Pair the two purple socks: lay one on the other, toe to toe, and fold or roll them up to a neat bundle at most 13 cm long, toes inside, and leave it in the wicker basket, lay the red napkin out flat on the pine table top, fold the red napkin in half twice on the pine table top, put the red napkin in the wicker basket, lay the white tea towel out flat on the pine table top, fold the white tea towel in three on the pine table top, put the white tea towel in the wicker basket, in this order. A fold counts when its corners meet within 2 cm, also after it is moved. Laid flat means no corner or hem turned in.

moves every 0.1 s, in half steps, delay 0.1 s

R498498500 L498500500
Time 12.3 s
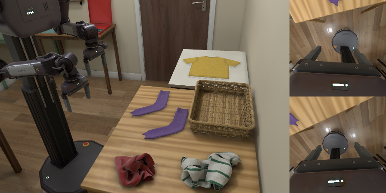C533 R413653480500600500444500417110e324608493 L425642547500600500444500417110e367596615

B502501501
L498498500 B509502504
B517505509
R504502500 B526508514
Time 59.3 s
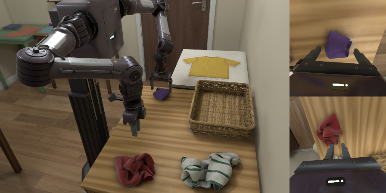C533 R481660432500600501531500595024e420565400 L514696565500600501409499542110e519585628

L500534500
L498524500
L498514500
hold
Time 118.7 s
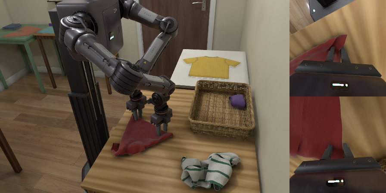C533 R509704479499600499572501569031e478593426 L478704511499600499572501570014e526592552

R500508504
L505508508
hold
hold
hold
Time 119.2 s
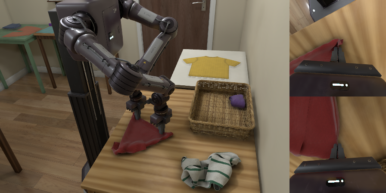C533 R509704479500600500572501569002e478593426 L478704511499600499572501570002e526592551

R500478502 L505476506
R502446502502502498500 L507444507
R506418499502506498500 L511418507500506498500
R508408497502510500500e498452478 L521410508500512498500
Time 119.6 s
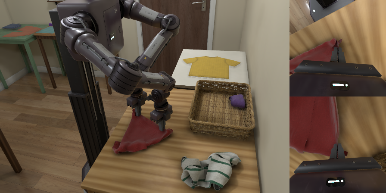C533 R510697479501600501573499568002e477591424 L479696512500600500572500570002e527589552

R516412496502518500500 L539414512500518496500
R525420493502526498500 L556420516500526496500
R531426493504530498500 L568426517498530496500
R531430493504532498500 L574430516497532494500
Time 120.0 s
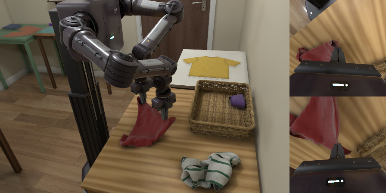C533 R514678477502600503583497556002e476581419 L490678515502600498582499557002e533574558

R529432493504532498500 L574434516497534494500
R530434495506532495500e497468492 L576434514497534494500
R530436497506532495500e504456498 L578436514497534494500
R530436497504534496500e506452499 L578438512497534494500
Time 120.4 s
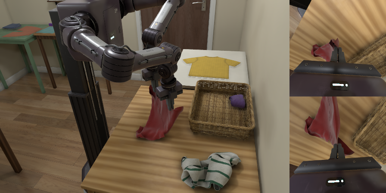C533 R521663475506600505594492533002e474575416 L507663517506600495594496534002e537558573

R530438499504534498500e508452503 L579438510497534494500
R530438501506534497500 L581438509497536494500
R530438503506534495500e505452506 L583440507497536494500
R528442503506534495500e507438511 L583442505497536494500
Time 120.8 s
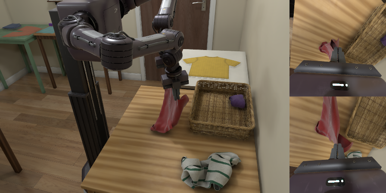C533 R528649475510599507599489507002e475565416 L525649519508599491599493508002e535546587

R529440505504534496500e507444513 L583440501497536494500
R529440507506534497500e508452515 L581440501497536494500e482466524
R527438507506530497500e506452517 L572438500497532494500
R523438508504526496500e504452518 L560438498497526494500
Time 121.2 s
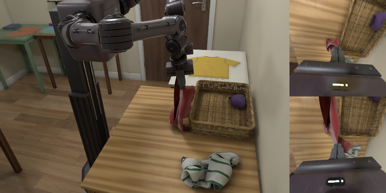C533 R535636476515599508597487481002e476552418 L544636520509599486598489482002e531538596

R513448507502518498500e502458516 L540450498500518496500
R506464503502510500500e501472512 L522464500500512496500
R502482502 L508482501
R500494500500502498500 L500494500
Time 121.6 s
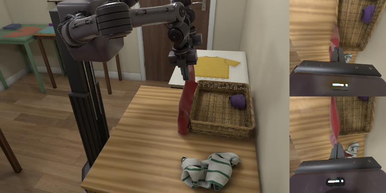C533 R538626477517598508594486470002e475543421 L552626519510598484594486470002e528533599

hold
hold
hold
hold
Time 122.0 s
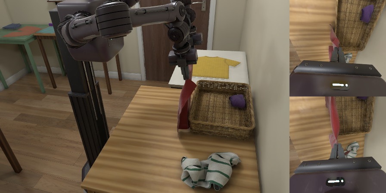C533 R539626477517598507594486469002e475543421 L552626519510598484594486470002e528533599

R496498500
hold
R496498500 L498500498
hold
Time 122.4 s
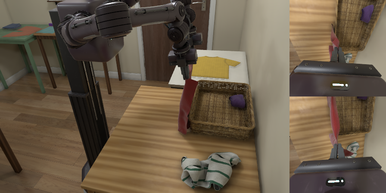C533 R538626477517598507594486469002e475543421 L552626519510598484594486470002e528533599

hold
hold
hold
hold
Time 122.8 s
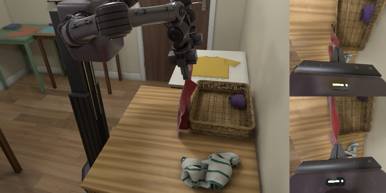C533 R538626477517598507594486469002e475543421 L552626519510598484594486470002e528533598

hold
hold
hold
hold
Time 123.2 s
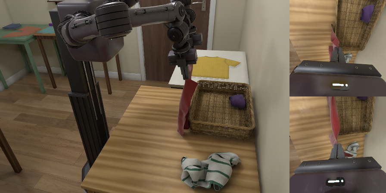C533 R538626477517598507594486469002e475543421 L552626519510598484594486470002e528533598

hold
hold
hold
hold
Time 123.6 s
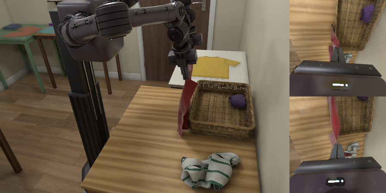C533 R538626477517598507594486469002e475543421 L552626519510598484594486470002e528533598

hold
hold
hold
hold
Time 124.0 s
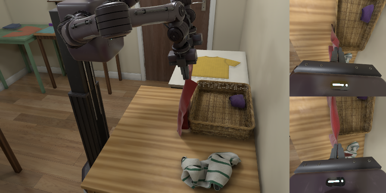C533 R538626477517598507594486469002e475543421 L552626519510598484594486470002e528533598

hold
hold
hold
hold
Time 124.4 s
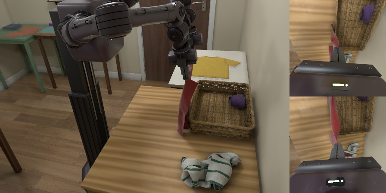C533 R538626477517598507594486469002e475543421 L552626519510598484594486470002e528533598

hold
hold
hold
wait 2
R488504503500500504500 L487504505500500504500
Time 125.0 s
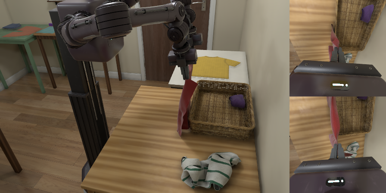C533 R538626477517598507594486469002e475543421 L552626519510598484594486470002e528533598

R477510507503500506500 L477510509503500506500
R469516509503500508500 L469516509503500508500
R465520512503500510500 L463520510503502510500
R461526512503500510500 L461524512503502510500
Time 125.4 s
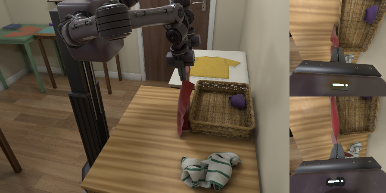C533 R534628478513599509595490469002e475544420 L548629520506599486595490470002e528534599

R459530512503500510500 L461530514503500510500
R457538513503500508500 L457540515503500508500
R453548515503500508500 L453548515503500506500
R450556517 L449556515500500504500
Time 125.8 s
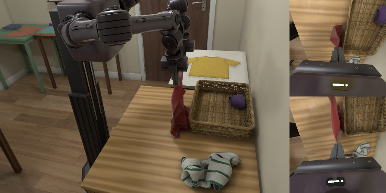C533 R526636481506599511595497469002e475548419 L539636523499599488595497469002e530537600

R444562518500500502500e504528496 L446562518
R440566518e504526498 L442564518500500502500
R440566518 L440566518
R442568518 L440570518e513534487
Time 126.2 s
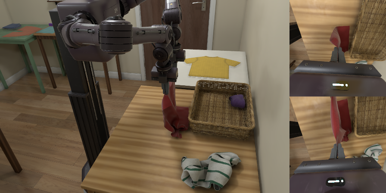C533 R514649485504599511595500469002e476554418 L528649527497599489595500469002e532544600

R442568518 L440568518e513550493
R440570518 L440568518e512570503
R440568520 L442568520e510562499
R442566520 L442566520e507554491
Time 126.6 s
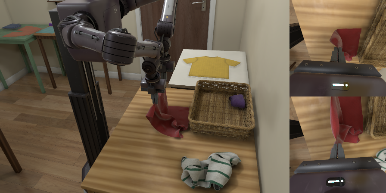C533 R501665489504599511595500469002e477564418 L515665531496599489595500469002e535556599

R442564518 L442566518e504570500
R441562516 L442562518e498574502
R444558518 L444558518e495570507
R444556518 L444556518e491568509
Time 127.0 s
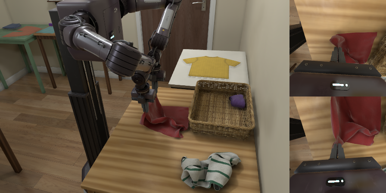C533 R489680493504599511595500469002e479574420 L502680535496599489595500469002e536570598

R444554518 L446554518e483572514
R446552518e480564504 L446552518e480570516
R448550518e470566499 L448550518e476564519
R451544513e470556499 L453544515e474556519
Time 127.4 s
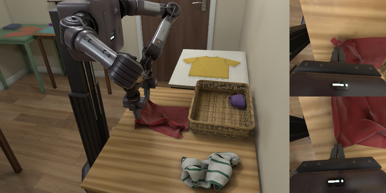C533 R477692497504599511595500469002e478587423 L490692539496599489595500469002e532586600

R459536512e472548499 L459536512e479542510
R467528512e478534500 L467528510e486528503
R475522507 L473520507e485524508
R483514506 L481514506e485522514
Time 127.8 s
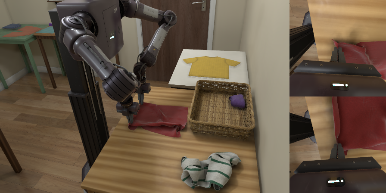C533 R468701500504599511595499469002e472598423 L481701542496599489595500469002e528596602

R488508505 L488510505e487516513
hold
hold
hold
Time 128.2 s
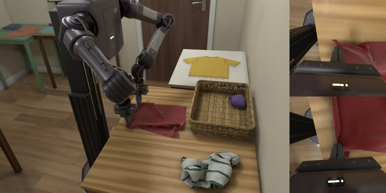C533 R465703501504599511595499469002e471600424 L479703543496599489595500469002e525600605

hold
hold
R504484502496500502500 L504484502502500500500
R512466503494500503500 L512466503506500497500
R519454504492500503500 L521454506510500497500
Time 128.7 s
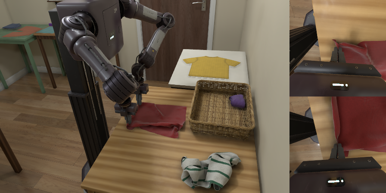C533 R466701501503599510595500469002e472599424 L480701543497599490595500469002e526599605

R523450506490500503500 L523448508510500497500
R525448509490500503500 L525448511508500497500
R528446515e540478532 L528448517506500497500
R532448521496500500500e539474528 L532448521
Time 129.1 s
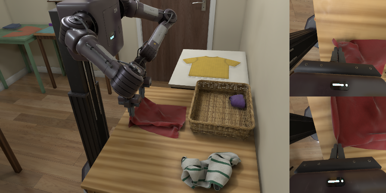C533 R472690502501600504595500469002e478597429 L485689545499600496595500469002e528594604

R535450524e543462530 L535450524502500500500
R533452525e550442533 L533452525
R529454523e546434531 L528456521
R520466516e526456521 L522468516
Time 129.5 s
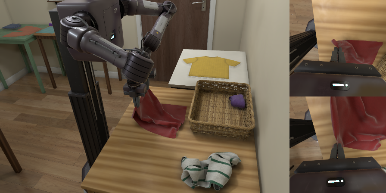C533 R480679507501600503595500469002e488588436 L493679550499600497595500470002e529585612

R513480509e511478509 L513480509
R504490504 L504490504
R500496500
hold
